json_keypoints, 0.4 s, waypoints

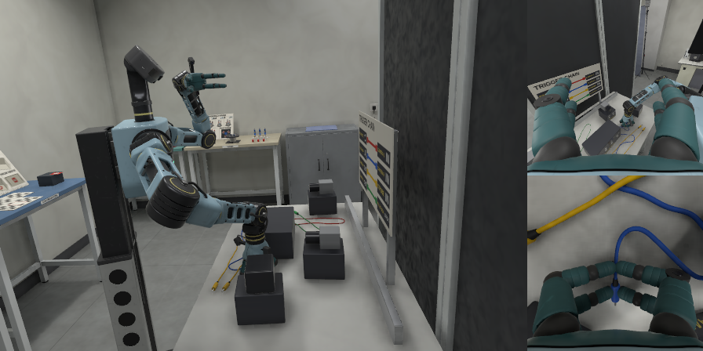R 331 -321 845, 1 0 -100, 83 56 1, 0, tips 19 -6 109, 19 8 109, -19 10 108, -19 -10 108. L 283 60 1446, 34 -94 -7, -94 -33 -4, 112, tips 19 66 131, 19 -66 131, -19 -66 131, -19 66 131. Base. Camera 140 -1256 1434, 23 94 -26, 96 -26 -8
{"right": {"points": [329.8, -320.5, 964.7, 322.4, -326.3, 844.6, 339.1, -315.2, 844.7], "thumb": [18.6, -6.4, 109.2], "index": [18.6, 7.7, 109.4], "middle": [-18.6, 10.4, 107.9], "ring": [-18.6, -10.1, 108.2]}, "left": {"points": [242.3, 172.8, 1454.9, 220.7, 38.2, 1443.5, 344.7, 82.2, 1449.2], "thumb": [18.6, 66.1, 131.0], "index": [18.6, -66.1, 131.0], "middle": [-18.6, -66.2, 131.0], "ring": [-18.6, 66.2, 131.0]}, "base": [0.0, 0.0, 0.000]}

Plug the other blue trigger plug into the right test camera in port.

{"right": {"points": [330.1, -320.8, 963.4, 317.3, -329.7, 843.3, 344.3, -311.7, 843.5], "thumb": [18.6, -14.1, 109.3], "index": [18.6, 13.8, 109.4], "middle": [-18.6, 14.2, 109.0], "ring": [-18.6, -14.2, 109.2]}, "left": {"points": [242.5, 172.7, 1454.8, 220.9, 38.0, 1443.5, 344.9, 82.1, 1449.3]}, "base": [-0.1, 0.0, 0.000]}
